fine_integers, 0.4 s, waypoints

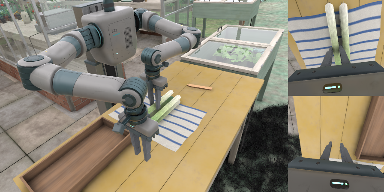R 653 -469 93, 0 0 -100, -100 0 0, 35. L 492 -185 60, 0 0 -100, 100 -1 0, 28. Base. Camera 979 -770 636, -57 60 -56, 76 64 -9
65348,-46888,9339,-22152,22251,-42,3453,49170,-18520,6013,-22282,-22073,-8,2753,0,0,0

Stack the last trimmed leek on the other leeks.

65336,-46899,9338,-22142,22257,-62,3453,49149,-18555,4471,-22300,-22050,20,4253,-13,14,-4
